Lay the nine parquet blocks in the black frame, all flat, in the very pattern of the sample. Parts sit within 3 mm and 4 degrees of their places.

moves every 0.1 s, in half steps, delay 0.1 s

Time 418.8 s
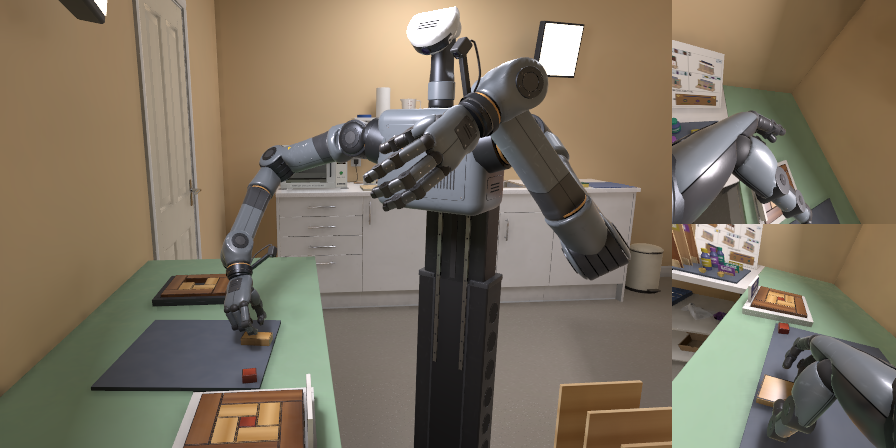C511 R451618522536593495476505403029t517516608i527578609m506544575r487540566e457526618 L515511420417544536521465591096t517513622i529394623m506393625r482393621e613551455

hold
R500502500
R498514502
R495524503502502498500
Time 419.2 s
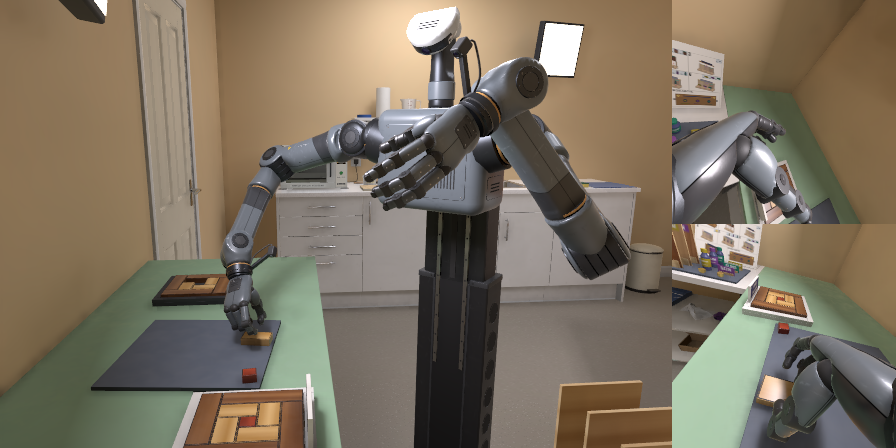C511 R451618522536593495475505403029t517516608i527578609m506544575r487540566e457526618 L515511421417544536521465591096t517513622i529394623m506393625r482393621e613551455

R495522503
R498514500
R500510500
hold
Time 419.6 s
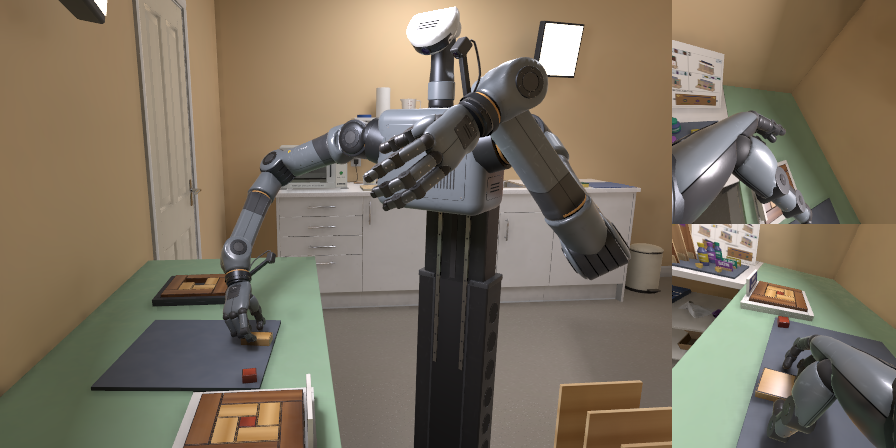C511 R450623523537593496474506404029t517516608i527578609m506544575r487540566e457529617 L515511421417544536521465591096t517513622i529394623m506393625r482393621e613551455

hold
Rt501503500i500498500
Rt500508500i499492500
Rt500511500i499489500
Rt500501499i500498499
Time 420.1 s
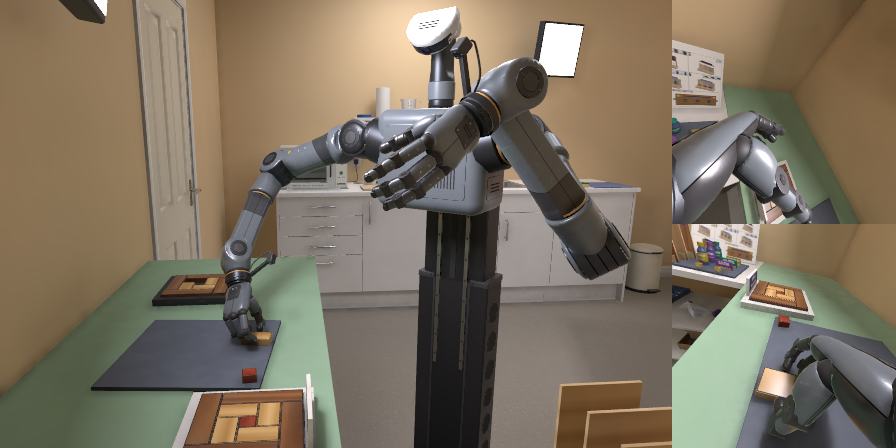C511 R451623522537593496474506404022t517520608i526573609m506544575r487540566e458530617 L515511421417544536521465591096t517513622i529394623m506393625r482393621e613551455

Rt500496500i500499500
Rt501499499i500496498m500500499
Rt500502499i499494498m500500497r500500497
R500492502t500504499i499494498
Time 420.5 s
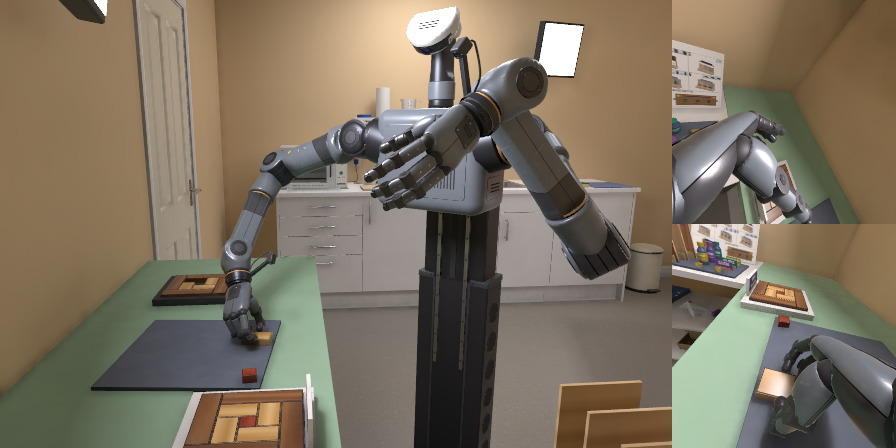C511 R451623522537593496474506404021t517520607i526569609m506544574r487540566e458530617 L515511421417544536521465591096t517513622i529394623m506393625r482393621e613551455

R500480502t500506499i499494498m500500497r500500497
R500468500m500500497r500500497
R500462500t501503499i500495499m500500497r500500497
R500472500t501503499m500500497r500500497
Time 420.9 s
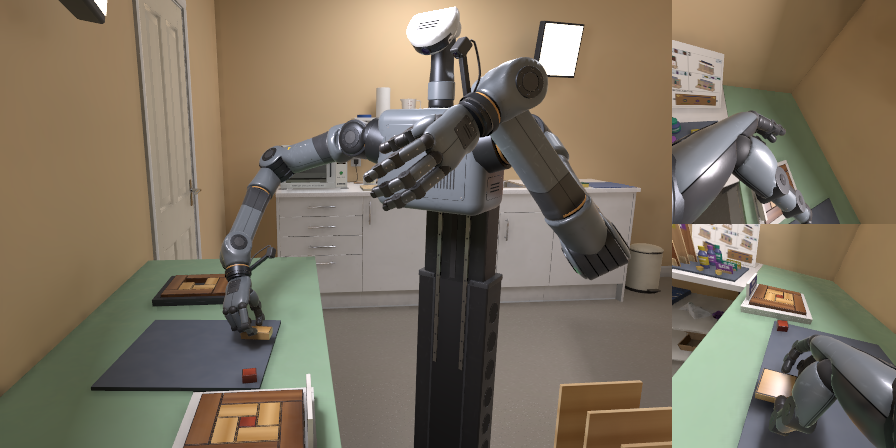C511 R451618523537593496474506404020t517521608i526570609m506544570r487540562e457527618 L515511421417544536521465591096t517513622i529394623m506393625r482393621e613551455

Rt501504498i500494498m500500497r500500497
R500498500t500505498i499493497m500500497
Rt500506498i499492497m500500497r500501498
R497498504t500507497i499491496m500500497
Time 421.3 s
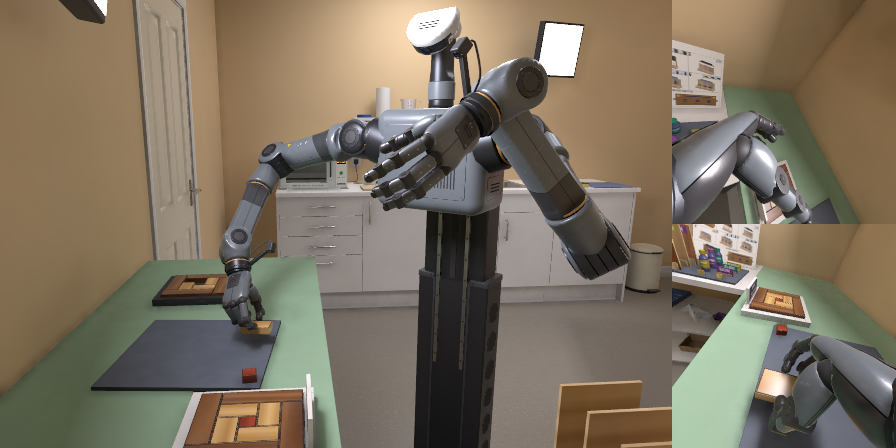C511 R451616523537593496474506404020t517521608i526570609m506544567r487541559e456524619 L515511421417544536521465591096t517513622i529394623m506393625r482393621e613551455

R489492517500510500500t501508497i499490496r500501499
R479486533500520498500m500501498r500501499
R471484548499528494500
R463486557495532491500
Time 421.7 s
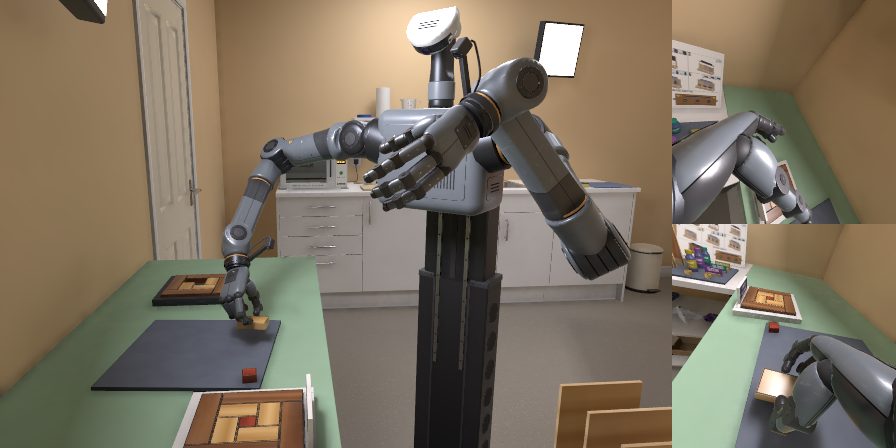C511 R447613527537592492465506407020t517521608i526570609m506545564r487542557e458521622 L515511420417544536521465591096t517513622i529394623m506393625r482393621e613551455

R466488556494534489500
R466490552492534487500e541500550
R469492548490534486500e545512549
R471494546490534486500
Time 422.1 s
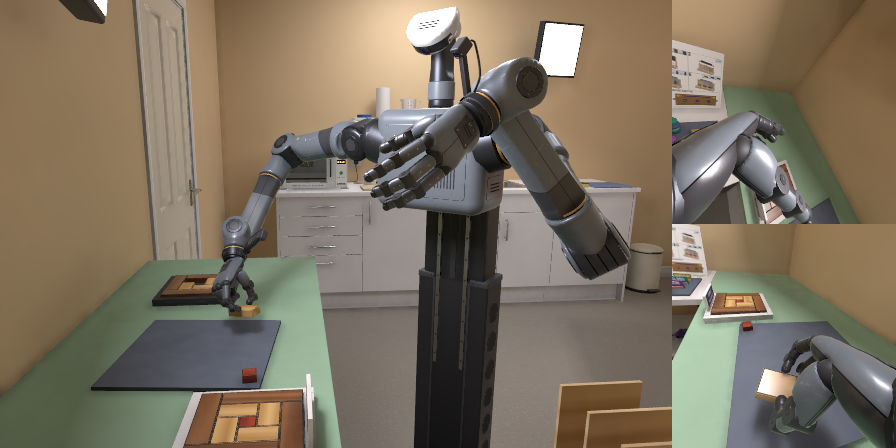C511 R441611538541588477443505418020t517521608i526570609m506545563r487542557e465518632 L515511421417544536521465591096t517513622i529394623m506393625r482393621e613551455

R473494545488534486500
R473496545488534488500
R475496545487534490500
R478496543487534492500
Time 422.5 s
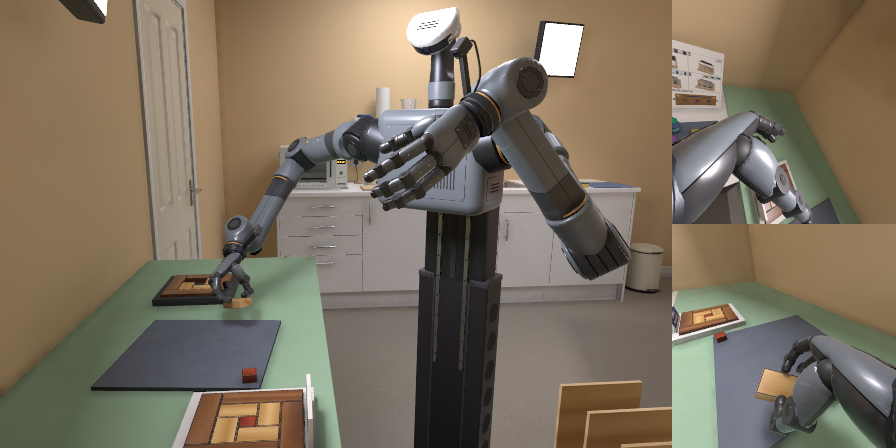C511 R435609547541581459425505434020t517521608i526570609m506545563r487542557e475521641 L515511421417544536521465591096t517513622i529394623m506393625r482393621e613551455

R478498543489534494500
R478498543493536495500
R478496543496536497500
R478496541498536500500
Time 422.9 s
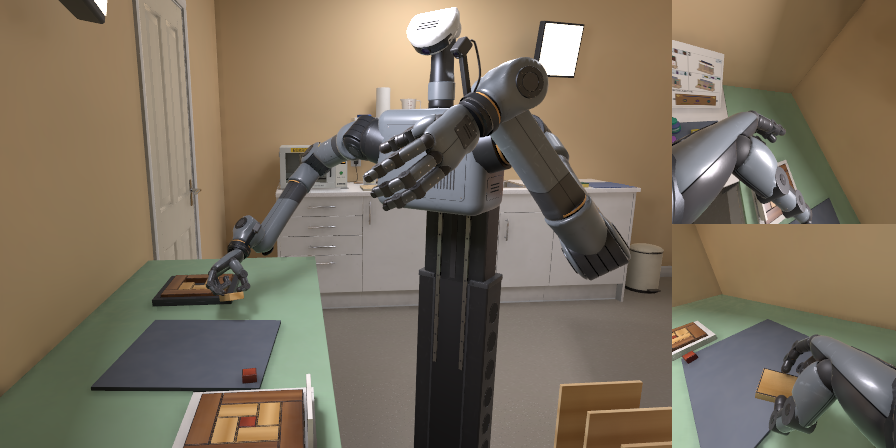C511 R430608556532576443410504456020t517521608i526570609m506545563r487542557e487525648 L515511421417544536521465591096t517513622i529394623m506393625r482393621e613551455

R478496541498538500500
R480498542500538502500
R480498540500538502500
R480498540500538500500
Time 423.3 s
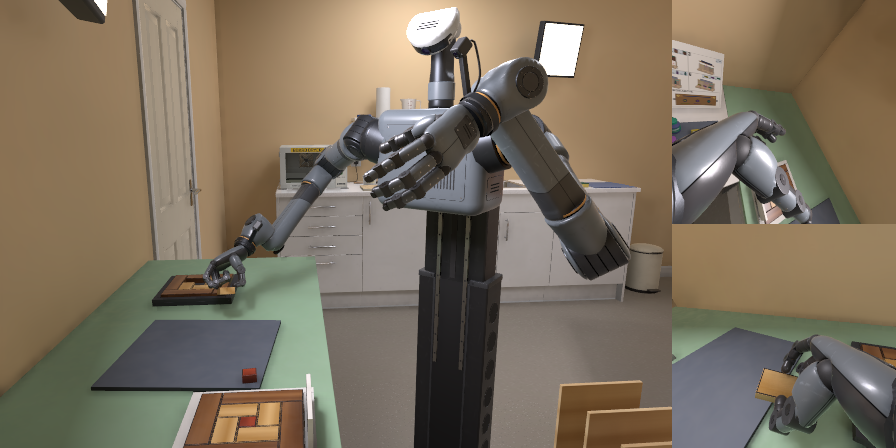C511 R425608564514576436401503483020t517521608i526570609m506545563r487542557e498528652 L515511421417544536521465591096t517513622i529394623m506393625r482393621e613551455

R480498538500536500500
R481500536500536502500
R480500538500538502500e535520499
R480500538500538500500e529518498
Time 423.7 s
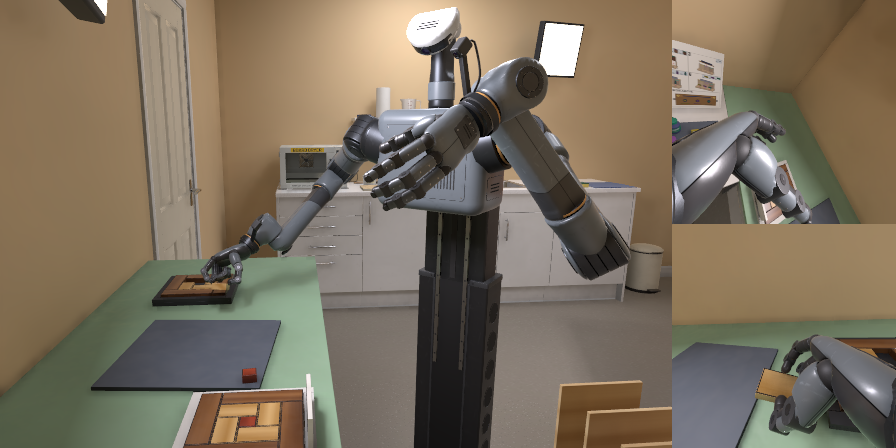C511 R419607573495575434401503511020t517521608i526570609m506545563r487542557e507532653 L515511421417544536521465591096t517513622i529394623m506393625r482393621e613551455

R480500538500538500500
R481500536500536500500
R481500536500536500500
R479502533500538500500
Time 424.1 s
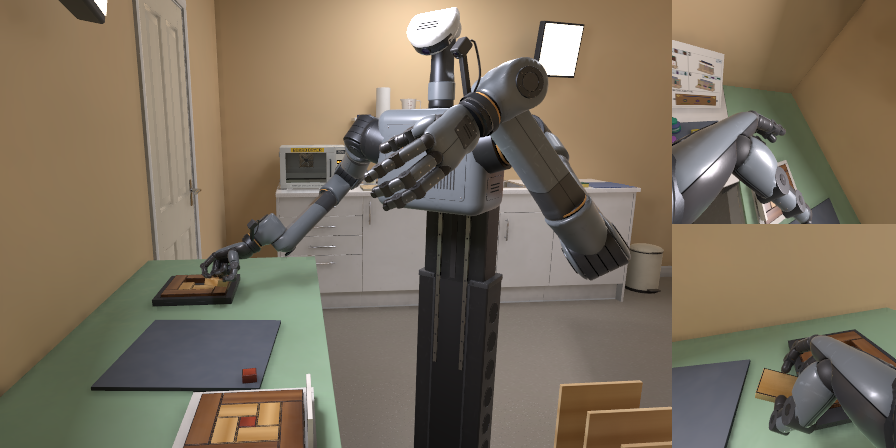C511 R414607581476575439408502539020t517521608i526570609m506545563r487542557e514537652 L515511421417544536521465591096t517513622i529394623m506393625r482393621e613551455

R479502533500538500500e512528486
R481502536500536500500e508526485
R479502535502536500500e507528483
R479502535502538500500e501530480
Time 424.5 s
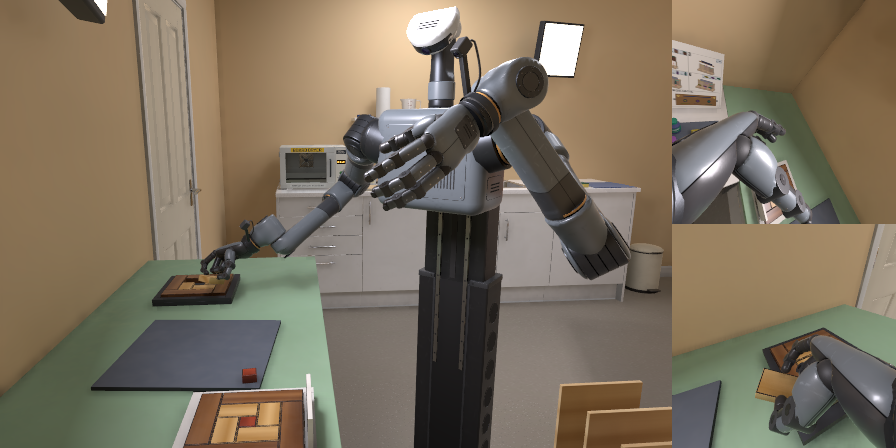C511 R409607589460575448422502563020t517521608i526570609m506545563r487542557e517543649 L515511421417544536521465591096t517513622i529394623m506393625r482393621e613551455

R477502535502536498500e490526482
R477504535505536495500e480524483
R477504535508536489500
R475502533508534487500
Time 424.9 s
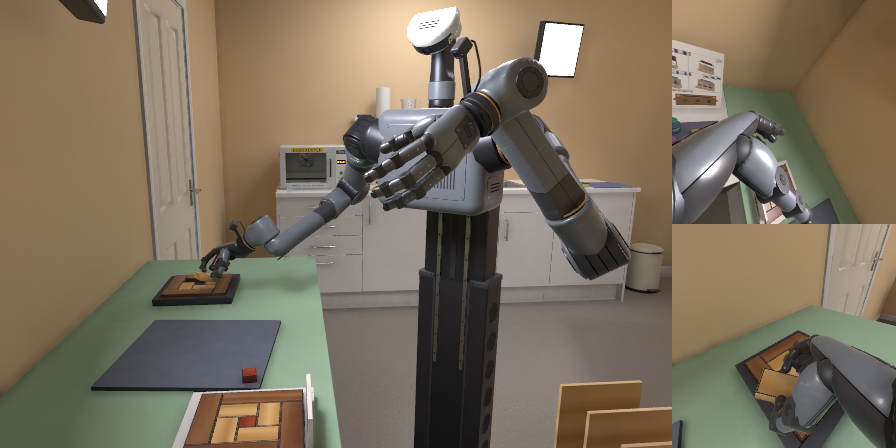C511 R404608598449577462443502582020t517521608i526570609m506545563r487542557e515548645 L515511421417544536521465591096t517513622i529394623m506393625r482393621e613551455

R475502533508532485500
R475504533509532483500
R475506535507532481500e451514477
R472506536507532481500e447510474
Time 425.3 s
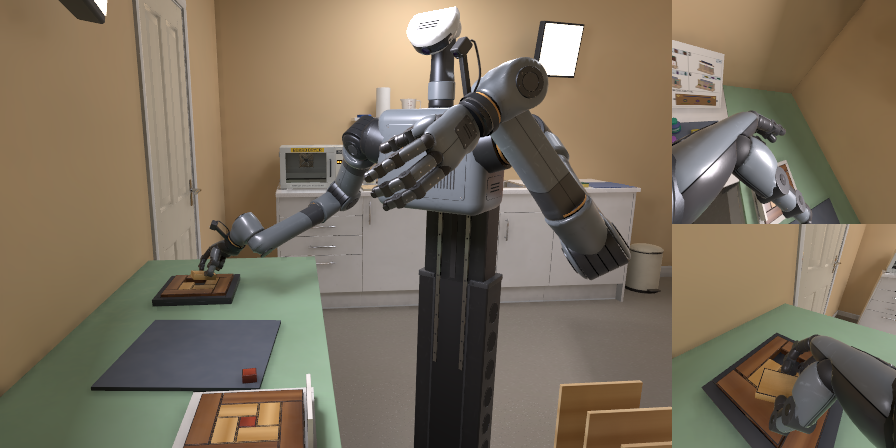C511 R398609606451585480465502594020t517521608i526570609m506545563r487542557e507553640 L515511421417544536521465591096t517513622i529394623m506393625r482393621e613551455

R470506538505532480500
R468508542503532482500
R467512546502534486500
R467514546502532488500
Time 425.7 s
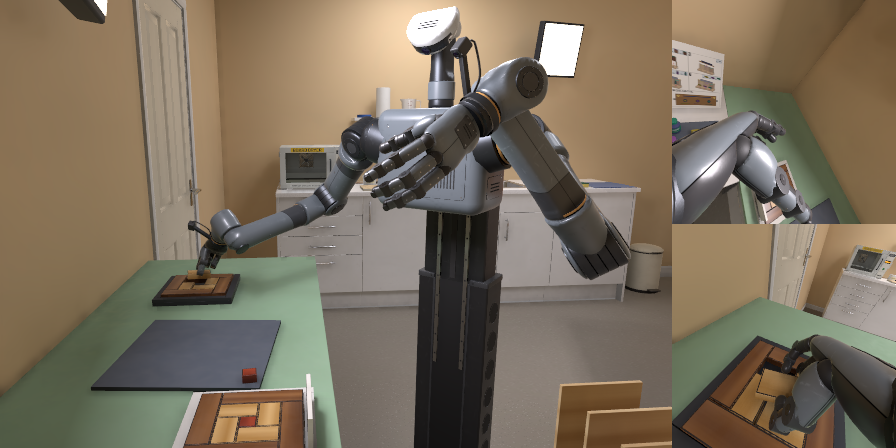C511 R391610616459591493489503599020t517521608i526570610m506545563r487542557e496555634 L515511421417544536521465591096t517513622i529394623m506393625r482393621e614551455

R472514540501526492500
R479512531500520498500
R489508519500512500500
hold
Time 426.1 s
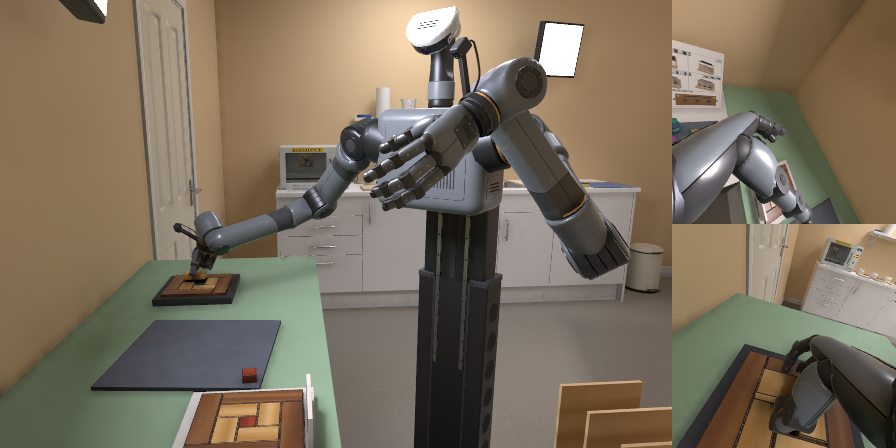C511 R386613625462593501508503600020t517521608i526570610m506545563r487542557e488557627 L515511421417544536521465591096t517513622i529394623m506393625r482393621e614551455

hold
hold
R500504500502500500500
R500508500
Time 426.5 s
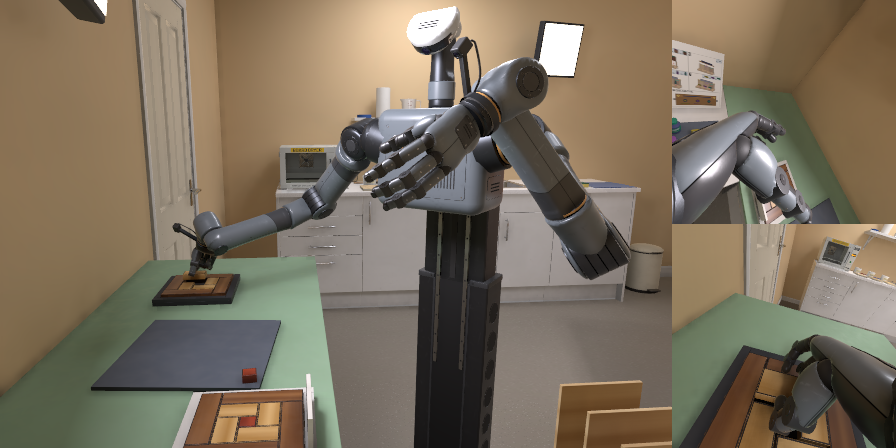C511 R386613625462593501509502600020t517521608i526570610m506545563r487542557e487557627 L515511421417544536521465591096t517513622i529394623m506393625r482393621e614551455

R500512500t502508498r500501499
R502514500e498498500
R502516502e496498499
R498514502
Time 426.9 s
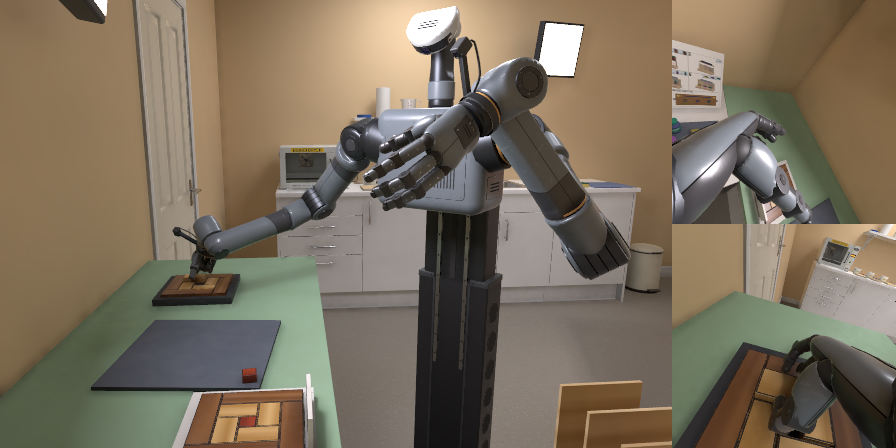C511 R386616625462593502509502600020t518521609i526569609m506545563r486543556e487557626 L515511421417544536521465591096t517513622i529394623m506393625r482393621e614551455

R498510502t501505498i499493497
R500506500t501503499i499495498
R500504500m500500501r500499501
hold
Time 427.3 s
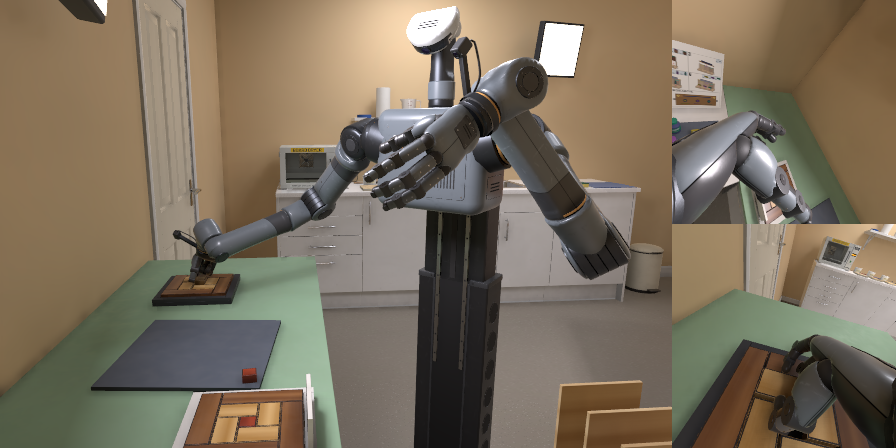C511 R386618625462593502509502600020t518521609i526569609m506545563r486543556e487558625 L515511421417544536521465591096t517513622i529394623m506393625r482393621e614551455

Rm500499501
hold
Rt501502499i500496499
Rt500501500i500499500m500501500
Rt500499500i500501500
Rt500498500i500502500
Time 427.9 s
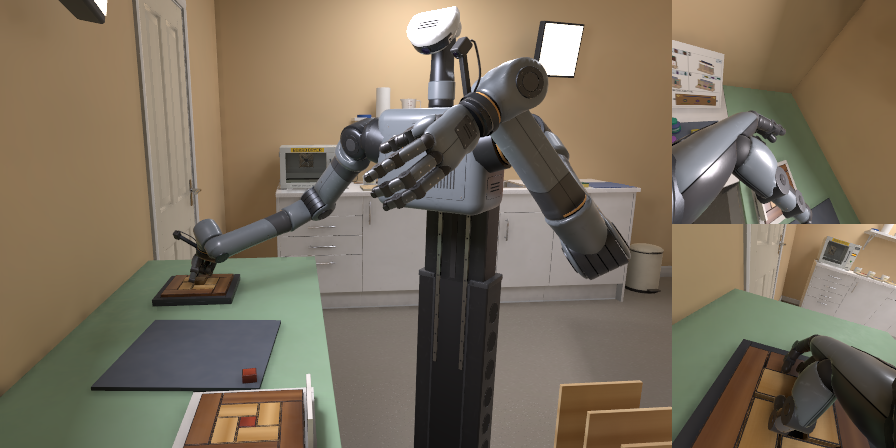C511 R386618626462593502509502600020t518521609i526569610m506545564r487542557e487558625 L515511421417544536521465591096t517513622i529394623m506393625r482393621e614551455

Rt500497500i500503500
Rt500497500i501505500m500499504r500499503
Rt500498499m500500505r500498506
Rm500500505r500499505
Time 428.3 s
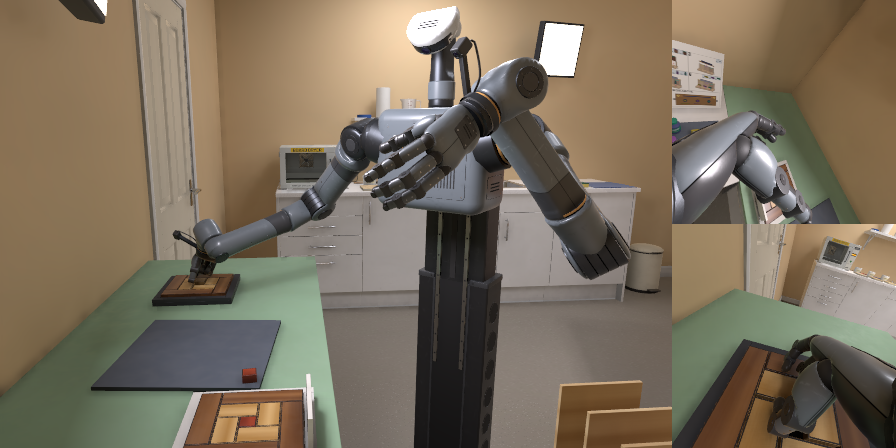C511 R386618626462593502509502600024t518518609i526573610m506545565r487542558e487558625 L515511421417544536521465591096t517513622i529394623m506393625r482393621e614551455

R500498498t500499499i500502499m500499505r500499505
R505486491500498500500t500498500i500503499m500499504r500500504
R511474479500496500500t500501500i500499499m500499505r500500504
R522472457499490504500t500503500i500496500m500500502r500500501
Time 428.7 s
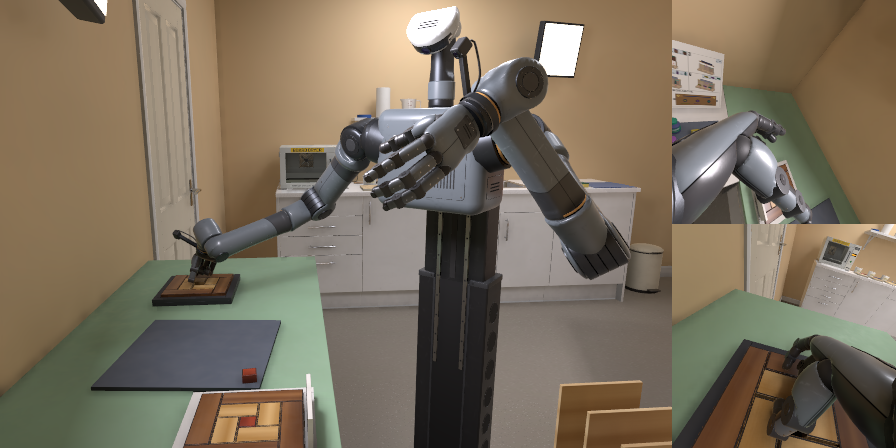C511 R386617625462593501508502600027t517516607i527576609m506544572r487540564e487558626 L515511421417544536521465591096t517513622i529394623m506393625r482393621e614551455

R534476434501484508500t500502500i500498500m500500502r500500501
R542482419500480514500t500503500i500498500e538506520
R545486414499478522500t499500500i500501500e542504520
R544492418498476526500e544506517
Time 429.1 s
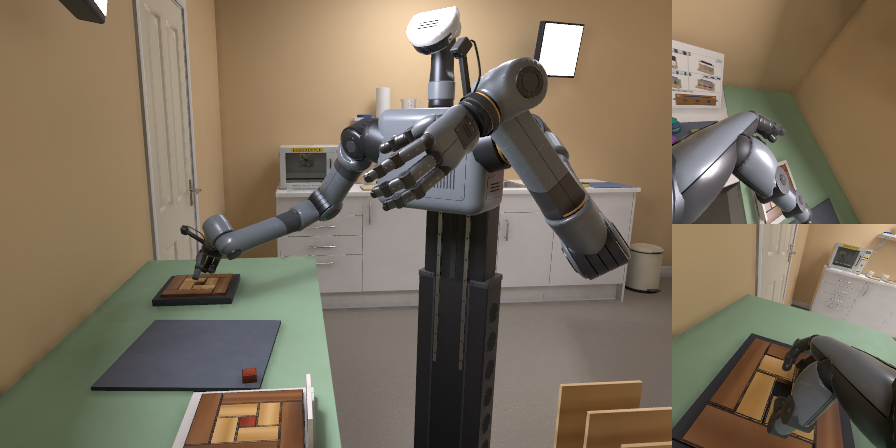C511 R392612611457590497497502600024t518518608i526574609m506544575r487540566e493559629 L515511421417544536521465591096t517513622i529394623m506393625r482393621e613551455

R541494425496476528500t500499500e542504514
R539496427494476527500e545510509
R539498427492476527500e555522494
R540500423493472523500e565532481
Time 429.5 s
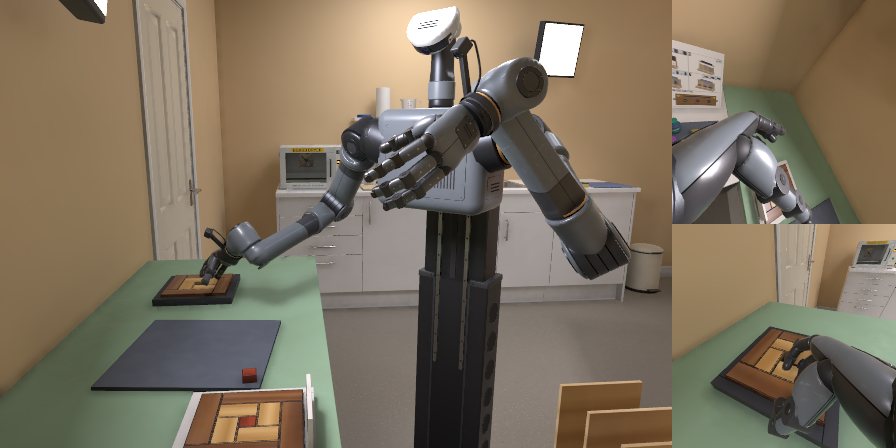C511 R401610593441580486479501598024t517518608i526574609m506544575r487540567e503560632 L515511421417544536521465591096t517513622i529394623m506393625r482393621e614551455

R542498417493470517500
R543498411497468510500
R544498407497464504500
R544500407498462500500e497494506
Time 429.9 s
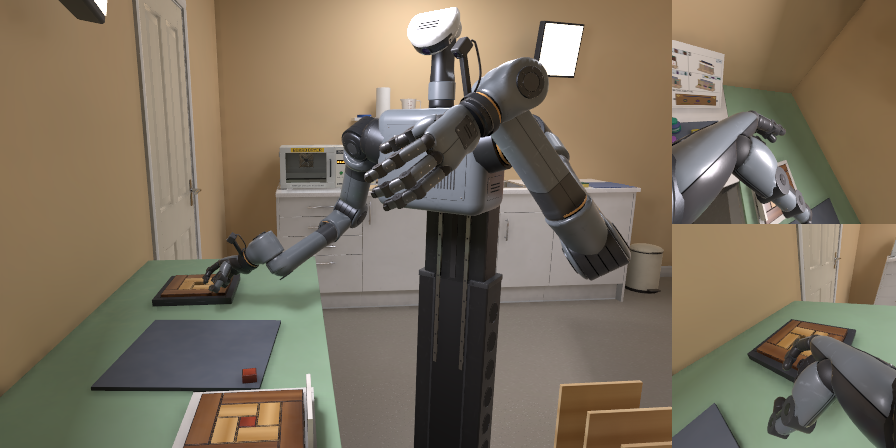C511 R410610574437571469457502590024t517518608i526574609m506544575r487540567e513565629 L516511421417544536521465591096t517513622i529394623m506393625r482393621e613551455

R542500409498462500500e489494504
R542500409500462500500e486498500
R542500405500462500500e484500496
R542502407498464500500e481502491
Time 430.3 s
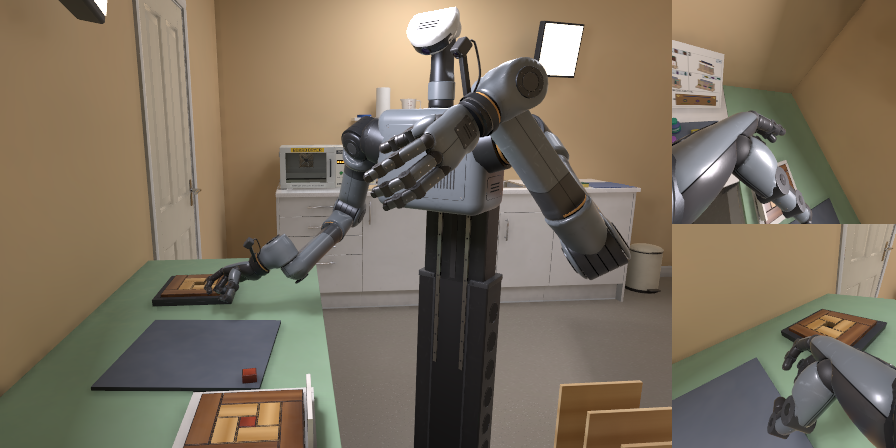C511 R420610553448571452434502575024t517518608i526574609m506544575r487540567e511564629 L515511421417544536521465591096t517513622i529394623m506393625r482393621e613551455

R542504407498464500500e477504489
R544504405500462498500e474506484
R542504405500462498500e471508480
R540504409507466495500e464510470
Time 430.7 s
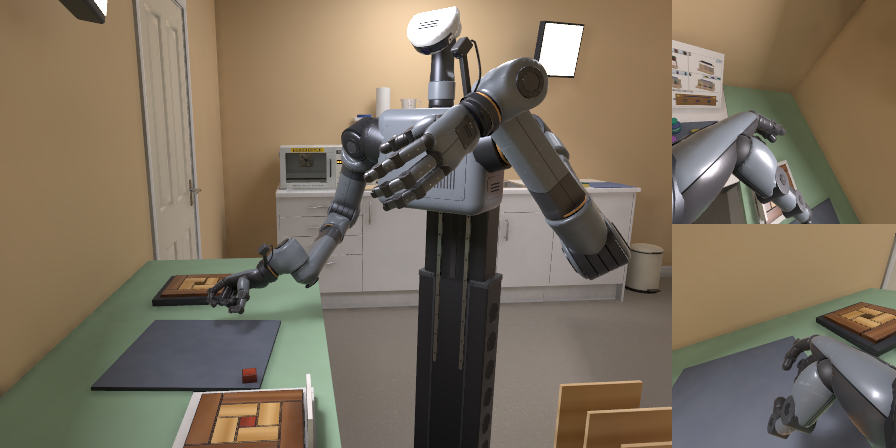C511 R430611532463571440416502554024t517518608i526574609m506544575r487540567e507565626 L515511421417544536521465591096t517513622i529394623m506393625r482393621e614551455

R539504413513468492500e457512461
R536502418520470491500e454512455
R534504422523472491500e453514445
R534504422525474492500e457514435
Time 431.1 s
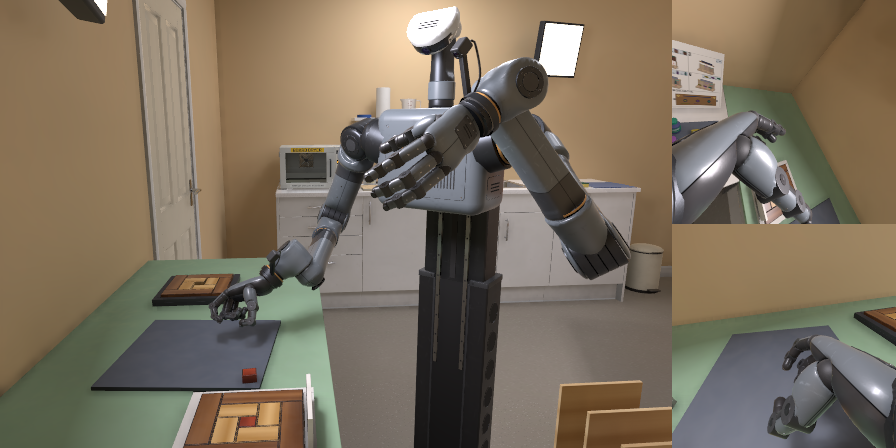C511 R439613513482578441406503533024t517518608i526574609m506544575r487540567e498568618 L515511421417544536521465591096t517513622i529394623m506393625r482393621e614551455

R536506420525476492500e460514426
R539508415525476494500e465514418
R541510411523474497500e472512413
R540512417516478498500e481508420
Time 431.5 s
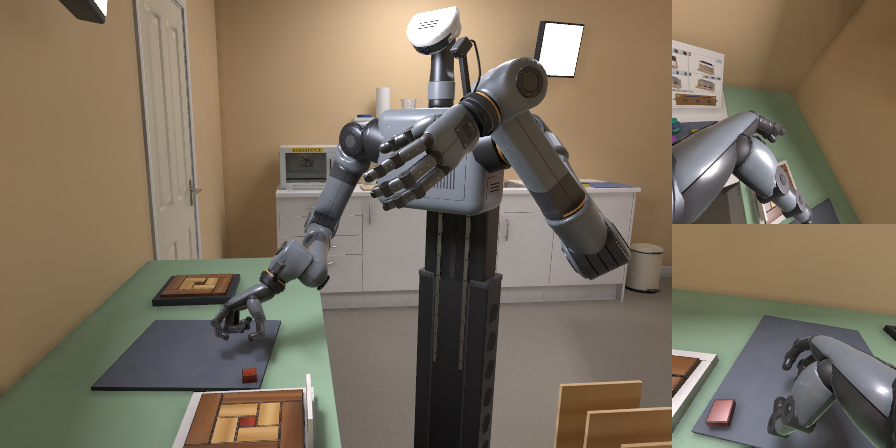C511 R446615496496589455401503516024t517518608i527574609m506544575r487540567e489571602 L515511421417544536521465591096t517513622i529394623m506393625r482393621e613551455

R534512430510482497500
R526512445504486499500
R518510462500492500500
R511506481500496500500
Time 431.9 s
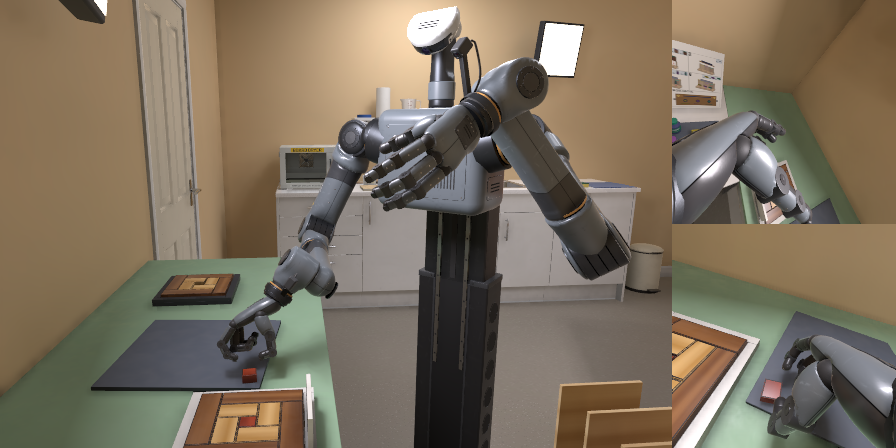C511 R453618481502593463400504502024t517518608i526574609m506544575r487540567e486573587 L515511420417544536521465591096t517513622i529394623m506393625r482393621e614551455

hold
hold
R496504501498498500500
R494508501
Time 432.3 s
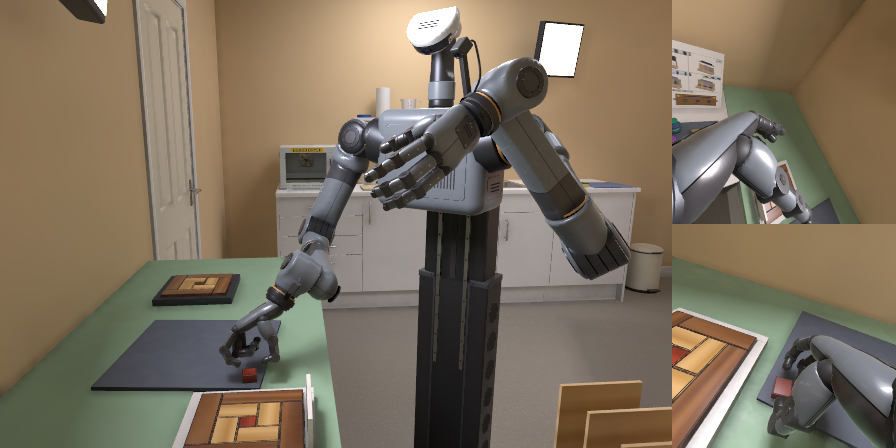C511 R455619478503593464400504501024t517518608i526574609m506544575r487540567e486573585 L515511421417544536521465591096t517513622i529394623m506393625r482393621e614551455

R494512501
R498512502
R500510500
R500510500
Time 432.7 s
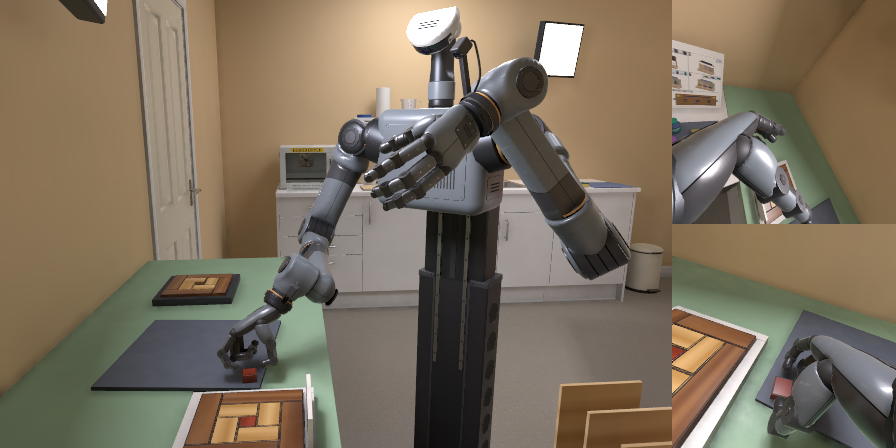C511 R454621478504593463400504500024t517518608i527574609m506544575r487540567e486573586 L515511421417544536521465591096t517513622i529394623m506393625r482393621e613551455

R500508500
hold
hold
Rt500503500i500497500
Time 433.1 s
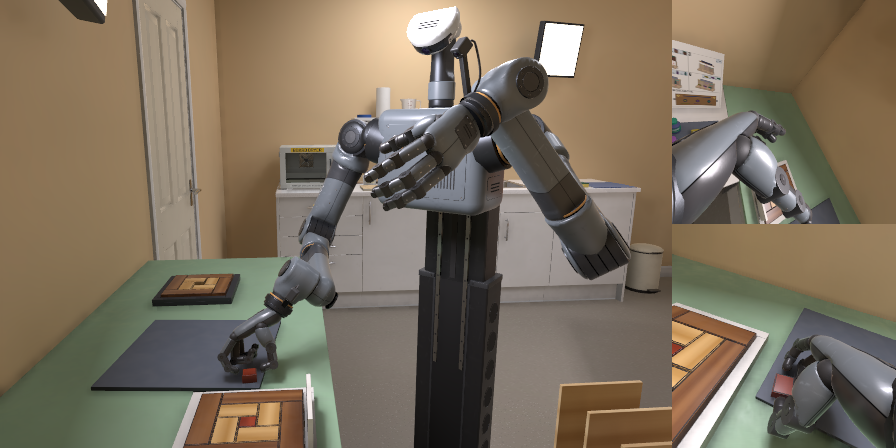C511 R454623478503593463400504500024t517518608i527574609m506544575r487540567e487573585 L515511421417544536521465591096t517513622i529394623m506393625r482393621e613551455

Rt500508500i499492500
Rt500512500i499488500
Ri499490500
Rt500506500i500495500
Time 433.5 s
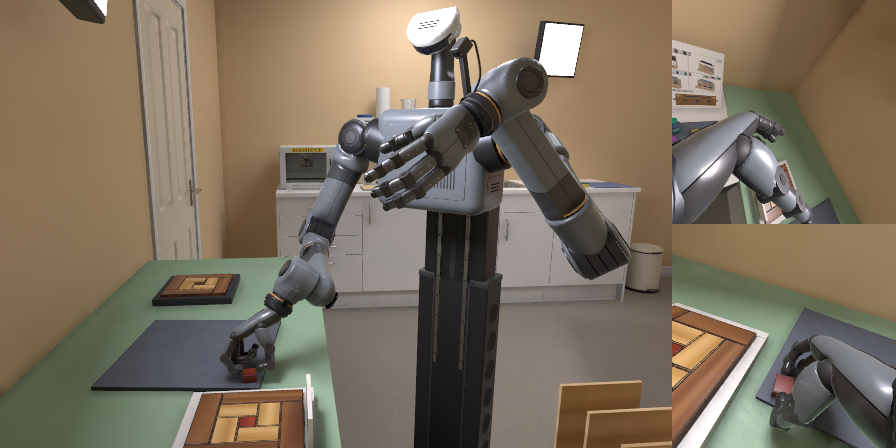C511 R454623478503593463400504500012t517526608i526566609m506544575r487540567e487573585 L515511421417544536521465591096t517513622i529394623m506393625r482393621e613551455

Rt501496499i500498498m500500499
Rt501498498i500495497m500500497r500500498
Rt501502497i500493496r500500497
Rm500500497
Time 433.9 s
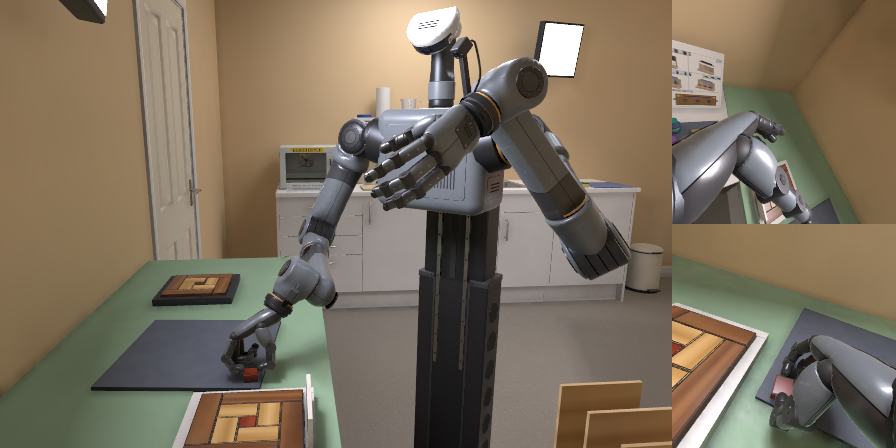C511 R454623478503593463400504500014t518524608i525564608m506544573r487540566e487573586 L515511421417544536521465591096t517513622i529394623m506393625r482393621e613551455

R502490500t500508498i499493498m500500497r500500497
R500480502i499491497m500500497r500500497
R500468502m500500497
R500464500m500500497r500500497e490494503
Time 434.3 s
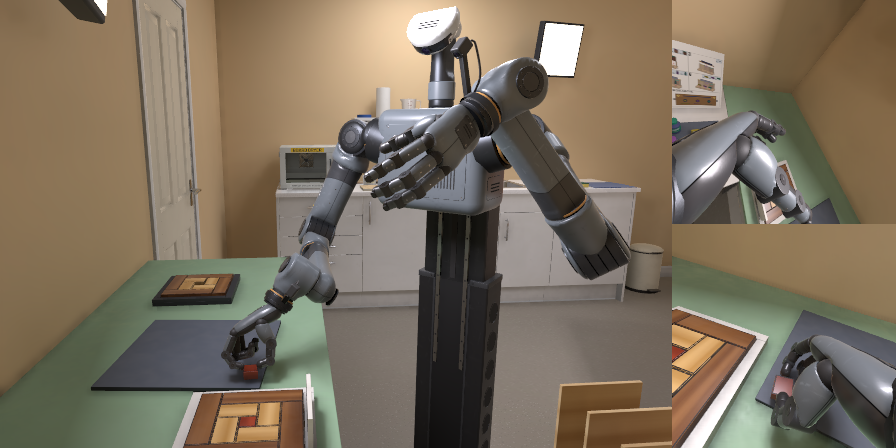C511 R454620479503593463400504500012t517525608i526564610m506544570r487540562e487573586 L515511421417544536521465591096t517513622i529394623m506393625r482393621e613551455

R500474500
R500490500500498500500m500500497r500501497
hold
Rt502507497m500500497r500501498
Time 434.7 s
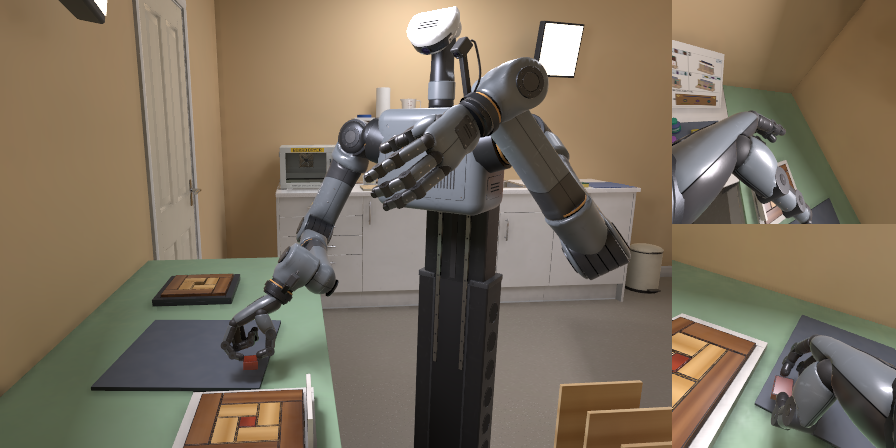C511 R454615479504593463400504499012t516525608i525564610m506544566r487541559e485572586 L515511421417544536521465591096t517513622i529394623m506393625r482393621e614551455

R497500504
R491496517
R483492536498502500500m500501499r500501499
R474488557494502499500
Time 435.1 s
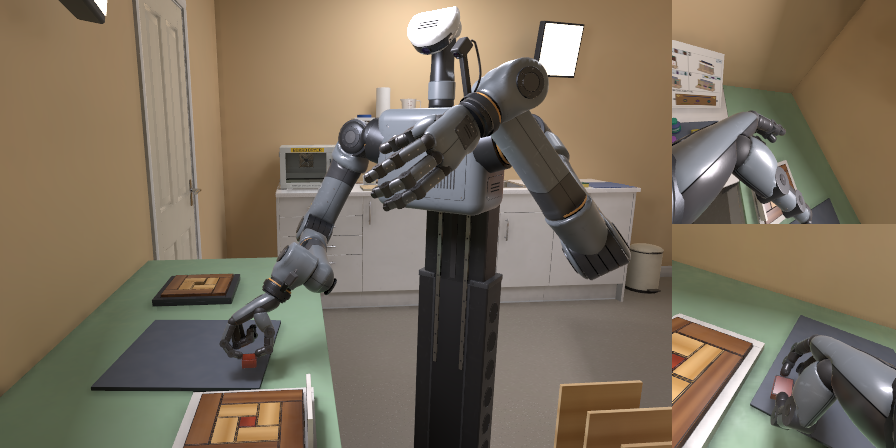C511 R453615481504593463400504499012t517525608i525564610m506544564r487542557e485572588 L515511420417544536521465591096t517513622i529394623m506393625r482393621e614551455

R465488574490502499500
R459490589484502500500e503476602
R454490596476504500500e512466615
R453492600472504500500e525458617
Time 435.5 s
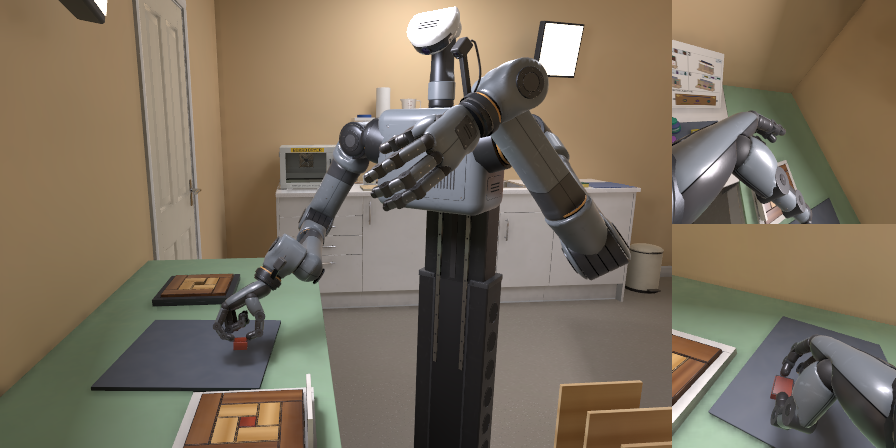C511 R445612497504589454400504500013t517525608i525564610m506545563r486543556e486569605 L515511421417544536521465591096t517513622i529394623m506393625r482393621e614551455

R455494601469504502500e539456607
R455496601471504502500e543458593
R455496599478504501500e543460577
R454496596488504500500e532458561
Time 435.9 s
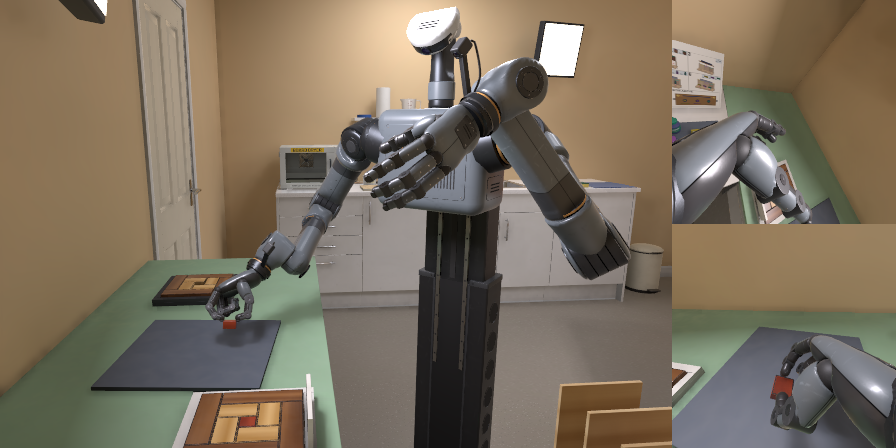C511 R436610518502577436400504501013t517525608i525564610m506545563r486543556e493559628 L515511421417544536521465591096t517513622i529394623m506393625r482393621e613551455

R453498598496504499500e521452554
R456500595500504500500e513452546
R456498595500504502500e512454540
R456500595500504500500
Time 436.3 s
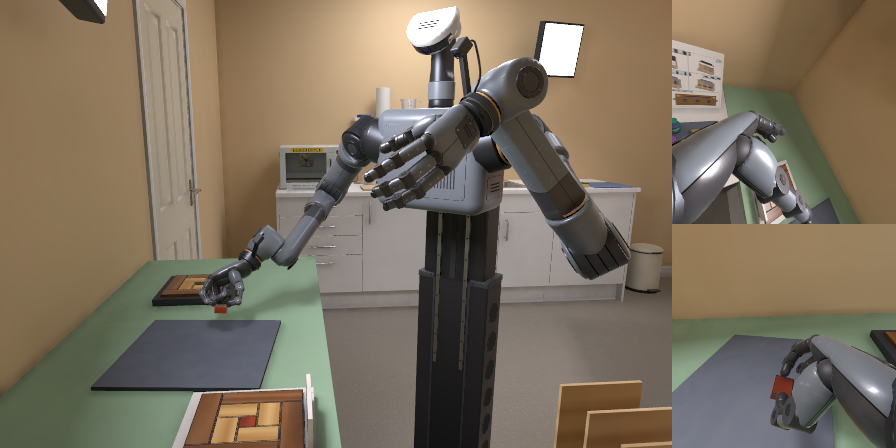C511 R426610539501575434400505503013t517525608i525564610m506545563r486543556e498549640 L515511421417544536521465591096t517513622i529394623m506393625r482393621e613551455

R456500597500504500500
R456500595
R456502595500504500500
R456502597502504500500
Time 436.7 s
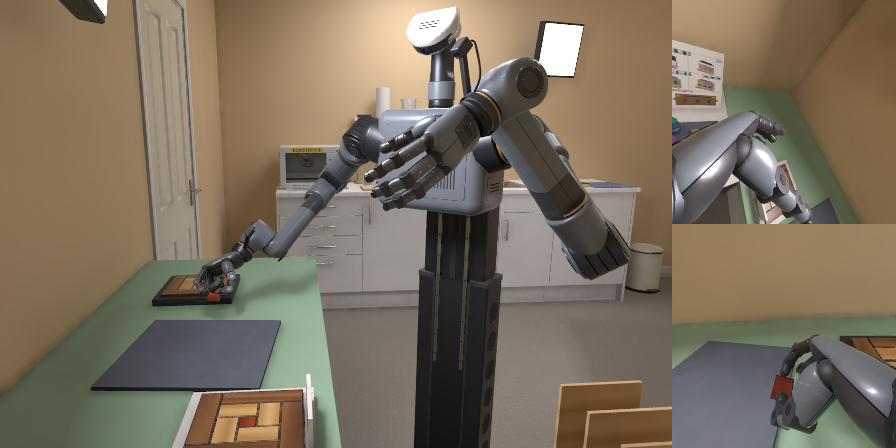C511 R417609560500575433400505505013t517525608i525564610m506545563r486543556e500539647 L515511421417544536521465591096t517513622i529394623m506393625r482393621e613551455

R456502595504502501500
R458502591512502500500
R456504591522502499500
R456504591529502498500
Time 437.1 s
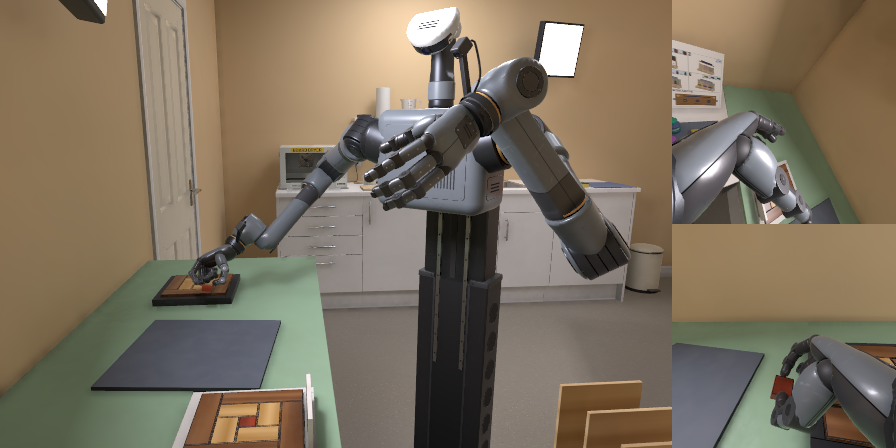C511 R408610581499579438400505507013t517525608i525564610m506545563r486543556e499530651 L515511421417544536521465591096t517513622i529394623m506393625r482393621e613551455

R457506589531502496500
R457508589529502498500
R459510585525500498500
R464510578518500499500
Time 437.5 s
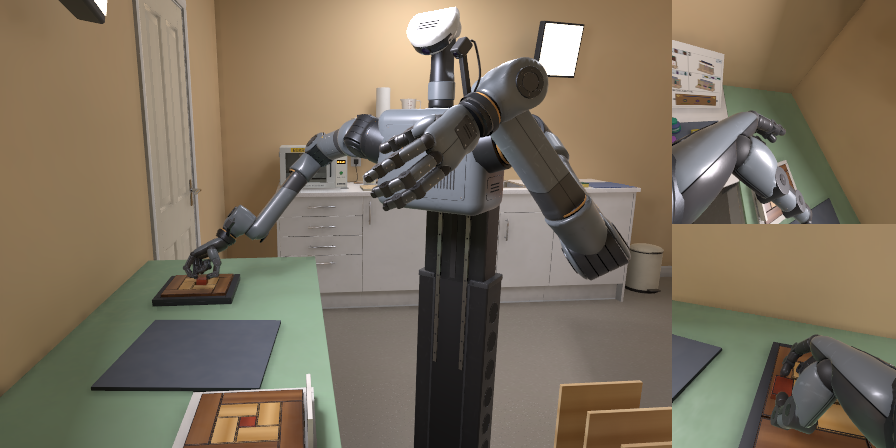C511 R398612601500590456401505509013t517525608i525564610m506545563r486543556e490517651 L515511421417544536521465591096t517513622i529394623m506393625r482393621e613551455

R470510564510500499500
R476510551
R485510536502502500500
R491506519
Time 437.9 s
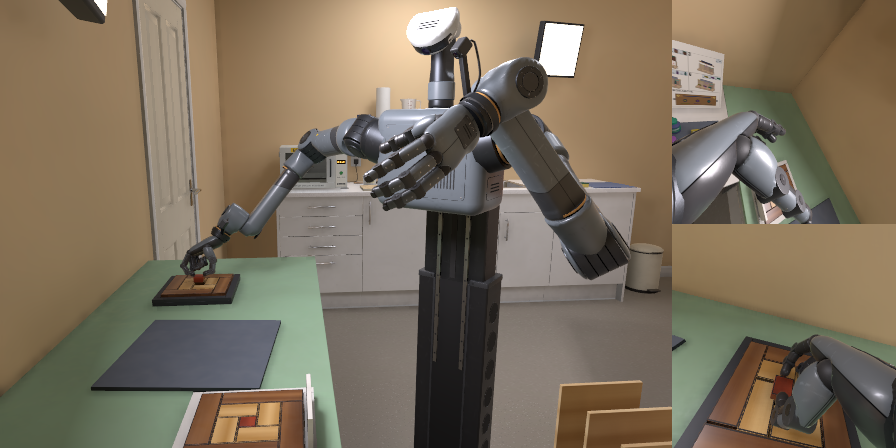C511 R392614615501593462401505510013t517525608i525564610m506545563r486543556e484514648 L515511421417544536521465591096t517513622i529394623m506393625r482393621e613551455

R497500506502500500500
hold
hold
R502506500
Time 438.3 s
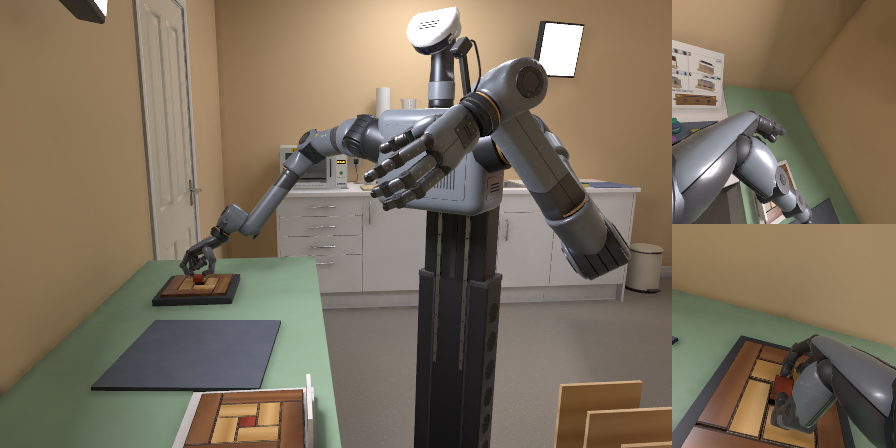C511 R391614616501593463401505510013t517525608i525564610m506545563r486543556e484515648 L515511421417544536521465591096t517513622i529394623m506393625r482393621e613551455

R502512500500498500500
R502516500
R500516498
R500516498
